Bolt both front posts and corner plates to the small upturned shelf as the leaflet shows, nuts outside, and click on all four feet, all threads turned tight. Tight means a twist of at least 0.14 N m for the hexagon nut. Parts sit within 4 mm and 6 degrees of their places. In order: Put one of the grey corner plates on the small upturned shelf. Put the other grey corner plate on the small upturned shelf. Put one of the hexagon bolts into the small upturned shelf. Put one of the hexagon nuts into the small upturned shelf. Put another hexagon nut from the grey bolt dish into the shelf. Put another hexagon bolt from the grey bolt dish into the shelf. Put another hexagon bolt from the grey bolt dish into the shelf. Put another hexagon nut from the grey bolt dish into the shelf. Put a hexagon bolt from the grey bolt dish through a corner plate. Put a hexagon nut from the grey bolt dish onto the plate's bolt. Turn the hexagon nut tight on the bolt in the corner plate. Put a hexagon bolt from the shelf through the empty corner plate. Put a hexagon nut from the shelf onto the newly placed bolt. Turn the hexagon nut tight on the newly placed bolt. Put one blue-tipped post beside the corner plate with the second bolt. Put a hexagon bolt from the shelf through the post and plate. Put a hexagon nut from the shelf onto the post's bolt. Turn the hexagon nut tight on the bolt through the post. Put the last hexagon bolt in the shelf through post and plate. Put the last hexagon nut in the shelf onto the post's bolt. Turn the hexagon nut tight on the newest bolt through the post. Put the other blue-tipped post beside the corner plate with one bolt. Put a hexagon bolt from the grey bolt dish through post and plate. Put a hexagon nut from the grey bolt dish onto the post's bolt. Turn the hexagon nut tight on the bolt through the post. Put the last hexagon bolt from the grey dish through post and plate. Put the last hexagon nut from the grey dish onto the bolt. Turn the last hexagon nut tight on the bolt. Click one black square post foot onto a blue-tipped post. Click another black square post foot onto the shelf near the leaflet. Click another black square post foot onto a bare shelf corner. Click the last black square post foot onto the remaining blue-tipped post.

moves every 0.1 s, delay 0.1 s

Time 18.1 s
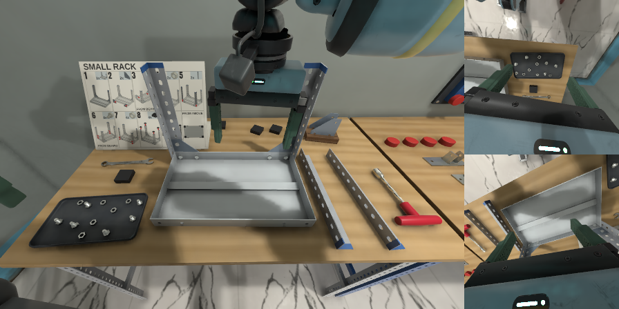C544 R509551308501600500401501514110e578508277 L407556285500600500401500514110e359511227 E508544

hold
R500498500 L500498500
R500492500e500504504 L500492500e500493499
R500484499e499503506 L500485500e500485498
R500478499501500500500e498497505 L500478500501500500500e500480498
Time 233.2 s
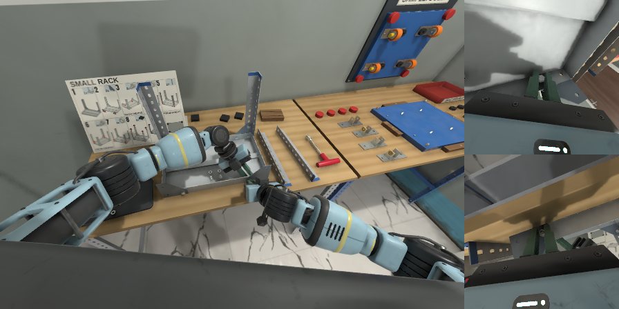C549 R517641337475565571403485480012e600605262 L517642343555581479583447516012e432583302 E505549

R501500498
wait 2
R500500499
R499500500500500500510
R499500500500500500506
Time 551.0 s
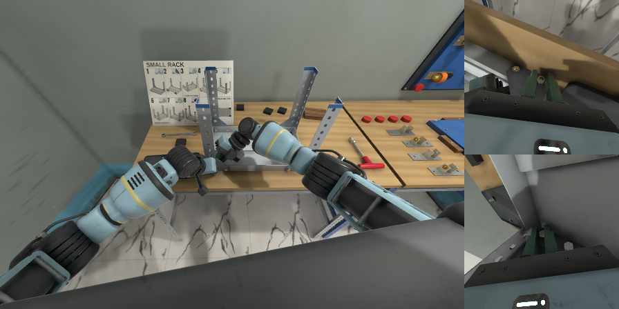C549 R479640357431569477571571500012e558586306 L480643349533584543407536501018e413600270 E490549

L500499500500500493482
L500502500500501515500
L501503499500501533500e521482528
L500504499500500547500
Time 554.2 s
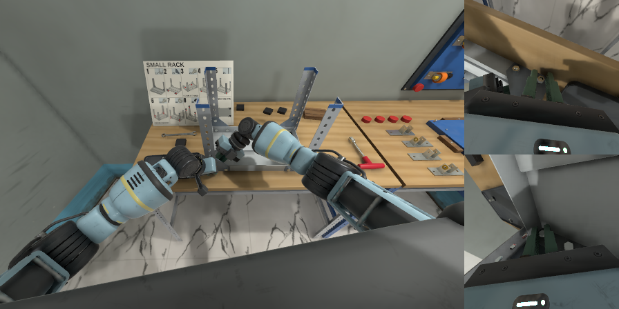C549 R479640357431569477571571500012e558586306 L480643349533584543407537501018e413600270 E490549

L500500501501500493482
L501501500500500516500
L500502500500500534500
L500504499500500547500e538476538
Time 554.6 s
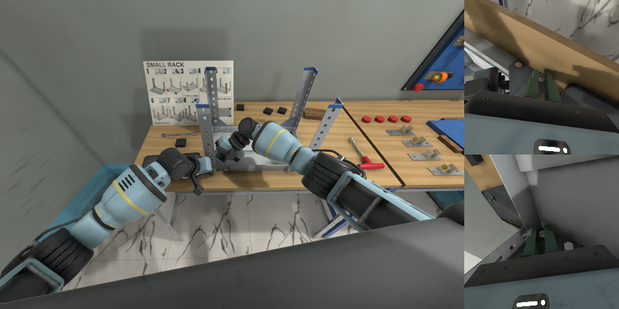C549 R479640357431569477571571500012e558586306 L480643349532584543406535501013e410602266 E490549

L499504499500500553500
L498503499499501551500
L498503499499501544500
L499502499499500526500
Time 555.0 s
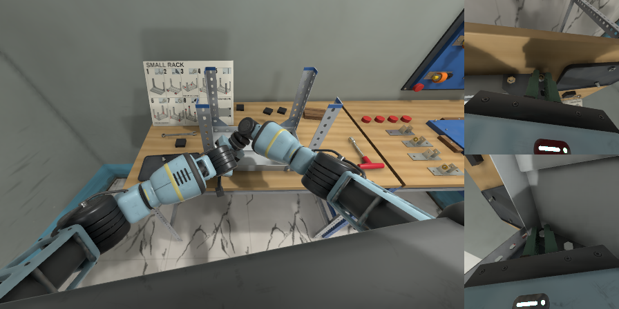C549 R478640357431569477571571500012e557586306 L479642350468584544407464501012e430592281 E490549

L499502499499500506510
L500503499499501484506
L501502500500501467500e454512488
L502502500500500453500
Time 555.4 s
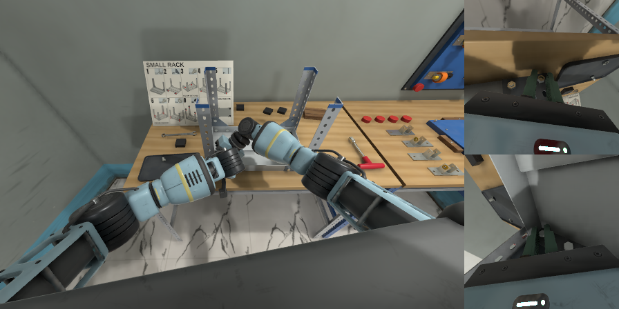C549 R479640357431569477570571500012e558586306 L479643349470585544406466501018e435591282 E490549

L502499501500500447500
L501498500500500449500e452523463
L500497501500500457500
L500498501500499474500
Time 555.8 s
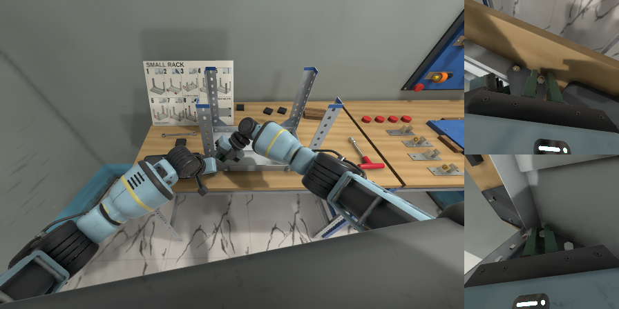C549 R479640357431569477571571500012e558586306 L480643349533584543407536501018e413600270 E490549

hold
L500500500
hold
hold
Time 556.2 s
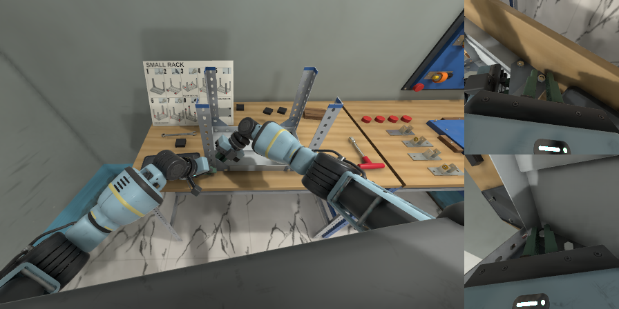C549 R478640357431569477571571500012e558586306 L480643349545578543413550500018e408603265 E490549

hold
L500501500500501512500
L500502500500501526500
L500502500500500536500
L498501500500500540500
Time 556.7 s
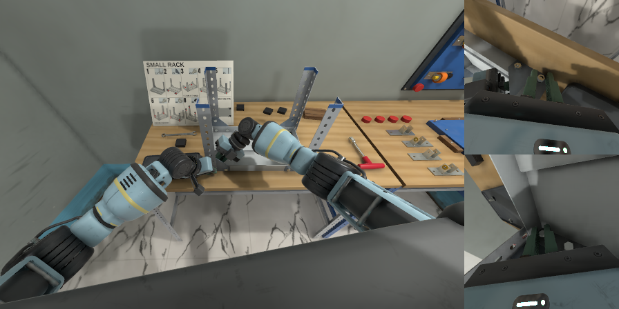C549 R479640357431569477571571500012e558586306 L480643349531585543406534501018e411601269 E490549

L498500500500500539500
L498499500500500533500
L499499500500500520500
L499500500500500509482
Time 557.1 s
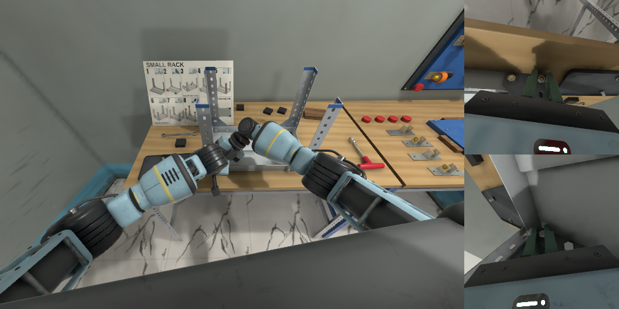C549 R478640357431569477571571500012e558586306 L479643350482588544402480501018e427594280 E490549

L498501499500500515500e519492508
L499501499500500524500
L500500499500500519500
L500500499500500504505
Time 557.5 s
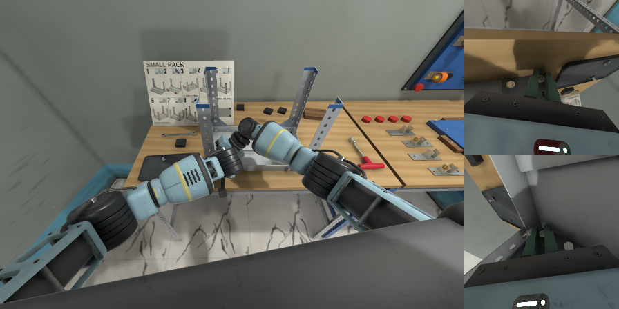C549 R479640357431569477571571500012e558586306 L479642350461581544410456501013e437590283 E490549

L501501499499500484500
L502502499499500466500
L501502500500500453500e440519476
L502500500500500446500
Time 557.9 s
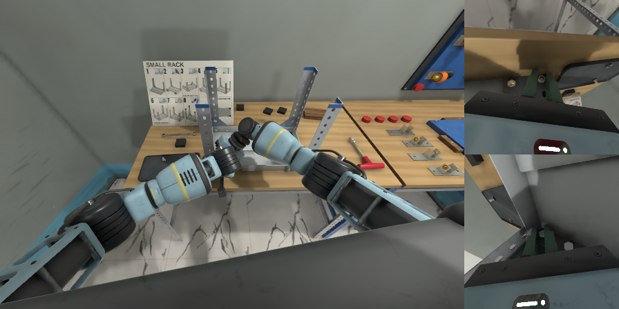C549 R478640357431569477570571500012e558586306 L479643349475587543404472501018e430593281 E490549

L502498500500500448500
L500497501501500456500
L499497501501499474500
L500499501501499493483
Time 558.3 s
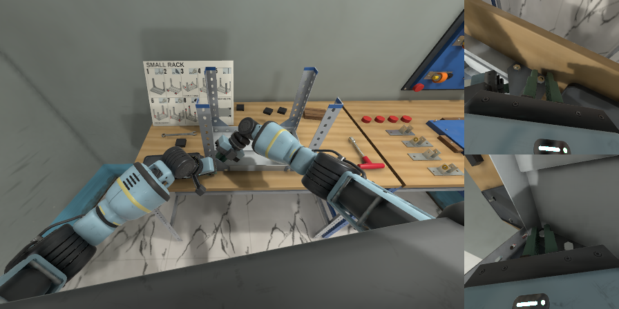C549 R479640357431569477571571500012e558586306 L480643349539582542409542501018e410602267 E490549

L501501500500501515500
L500502499500501533500e520482528
L499503500500500546500
L499503500500500553500
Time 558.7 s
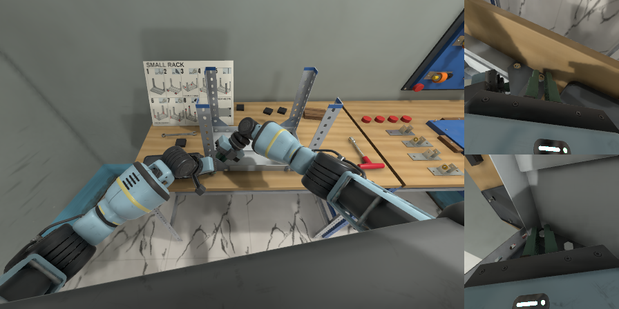C549 R479640357431569477571571500012e558586306 L480643349526586543404528501013e413600270 E490549

L498503500499500551500
L498502500499500543500
L498502500500501526500
L499502500500501507510
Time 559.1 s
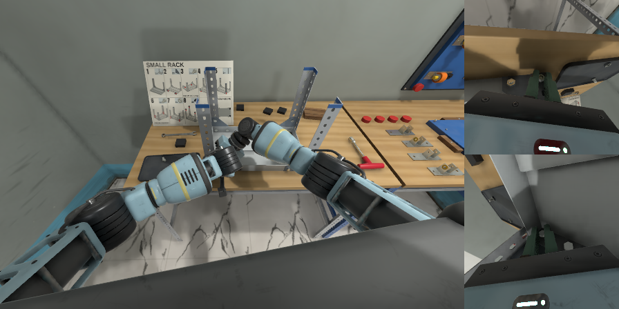C549 R478640357431569477571571500012e557586306 L479642350462581544409458500012e436591283 E490549

L500503499499501484506e476504497
L501503500499501466500
L502502500499500453500
L501499500500500446500
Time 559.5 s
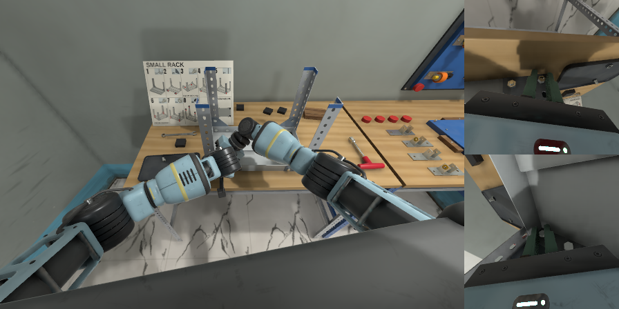C549 R479640357431569477570571500012e558586306 L479643349476587544404473501018e429592281 E490549

L501498500500500448500e450523462
L500497501501499457500
L500497501501499474500
L500500500500500493482
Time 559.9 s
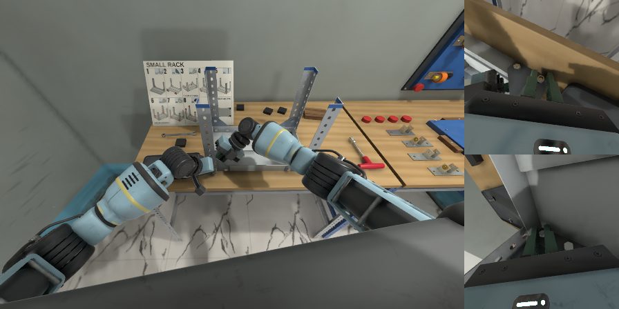C549 R479640357431569477571571500012e558586306 L480643349539581543410543501018e410602267 E490549

L500501500500501515500
L500502500500501533500
L499503500500500547500
L499503500500500554500
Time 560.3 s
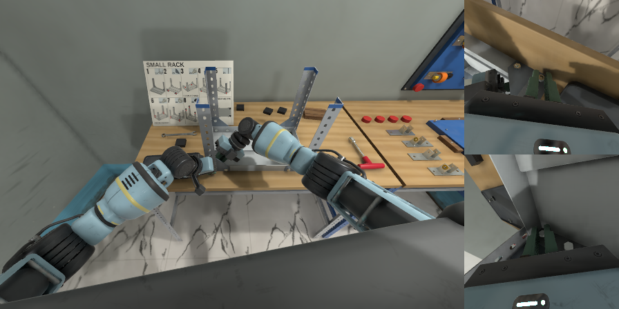C549 R479640357431569477571571500012e558586306 L480643349526586543404529502013e412600270 E490549

L498503500500500552500e561475532
L498502500500500543500
L498502500500501525500
L499502500499501507510
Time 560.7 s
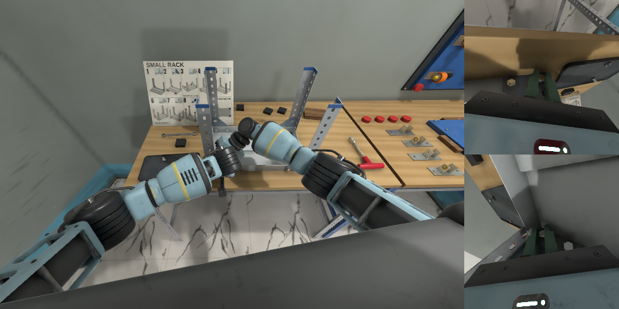C549 R478640357431569477571571500012e557586306 L479642350462581544409458500012e436590283 E490549

L500503500499500485506
L500502500499500467500
L501502500500500453500e440520476
L501499500500500446500
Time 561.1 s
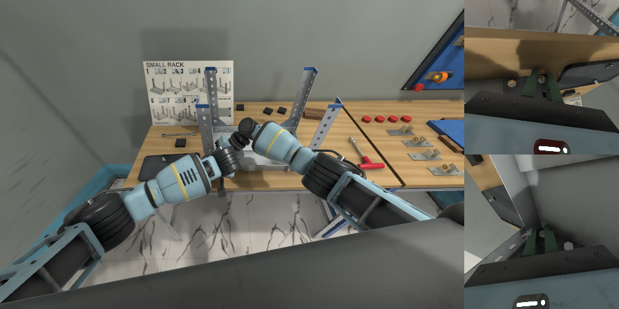C549 R478640357431568477570571500012e558586306 L479643349476587543404472501018e430592281 E490549

L501498500500500449500
L500497501501500457500
L500498501501499474500
L500499500500499493482
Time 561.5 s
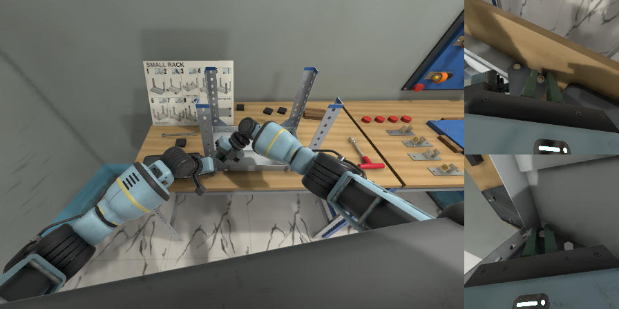C549 R479640357431569477571571500012e558586306 L480643349539582543410543501018e410602267 E490549

L501501500500500515500
L500502500500501533500
L499503500500501547500e538475538
L499504500500500554500
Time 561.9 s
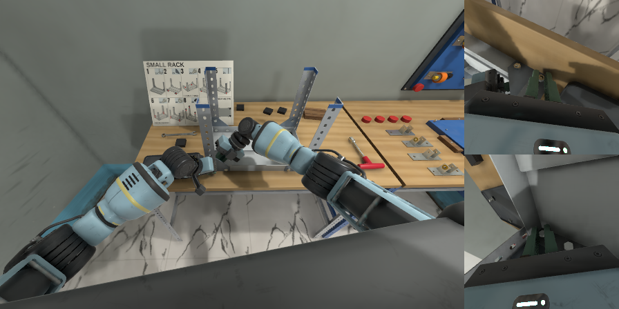C549 R479640357431569477571571500012e558586306 L480643349526586543404529501013e413600270 E490549

L498503500500500552500
L498502500499500543500
L498502500499501525500
L499502500500501507510
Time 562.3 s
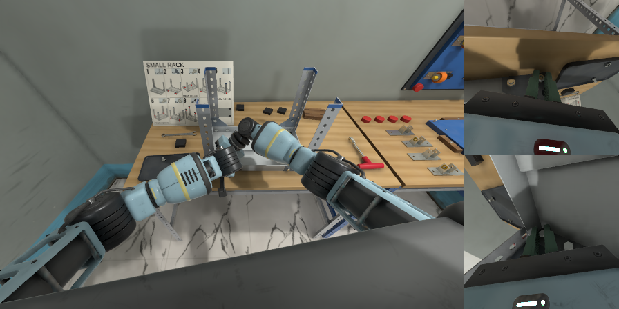C549 R478640357431569477571571500012e557586306 L479642350462581544409458500012e436590283 E490549

L500503500500501485506
L501503501499500466500e453511489
L501502501499500453500
L501499500500500447500
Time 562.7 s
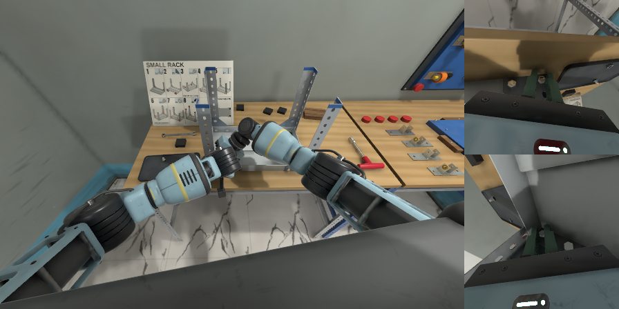C549 R478640357431569477570571500012e558586306 L479643350476587544404473501018e430592281 E490549

L501497500501500449500
L500497501501499457500e466519466
L500498501500499474500
hold
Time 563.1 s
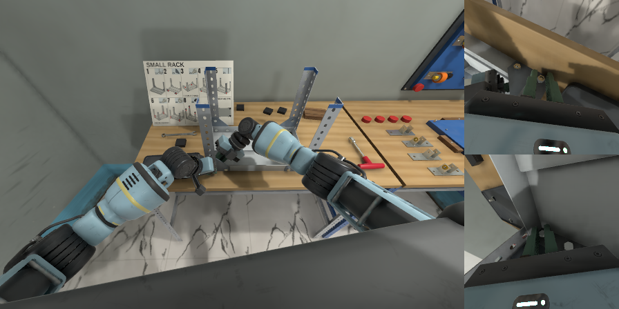C549 R479640357431569477571571500012e558586306 L480643349539581543410543501018e410602267 E490549

L500500500
hold
hold
L500502499500501517482
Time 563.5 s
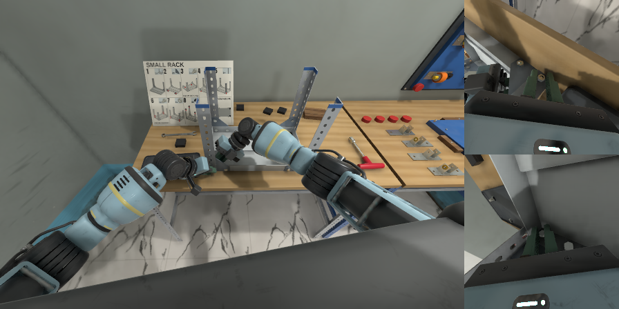C549 R479640357431569477571571500012e558586306 L480643350545578543413550500018e408602265 E490549

L500503499500501534500
L499503500500500547500
L498503500500500553500
L498503500500500552500
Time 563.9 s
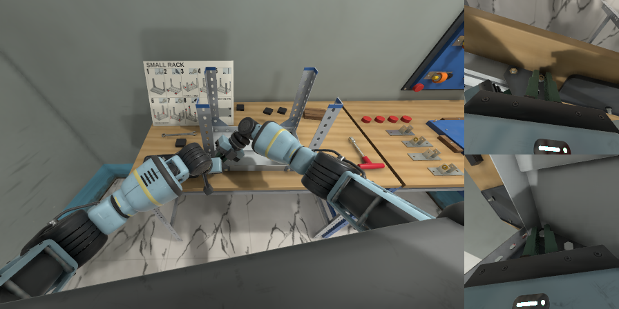C549 R479640357431569477571571500012e558586306 L480643350500590544400500501012e417597275 E490549

L498502500500500544500e557481521
L499501500500501525500
L499502500499501506510
L500502500499501484506
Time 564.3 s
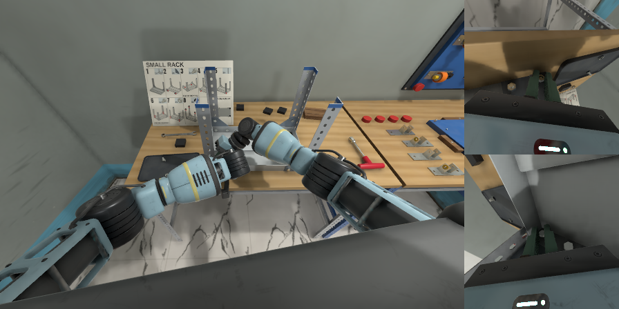C549 R478640356431568477570571500012e558586306 L479642350456578545413451500015e438589283 E490549

L502503500499500466500
L501502500500500453500
L502500500500500446500e439523465
L501498500500500448500
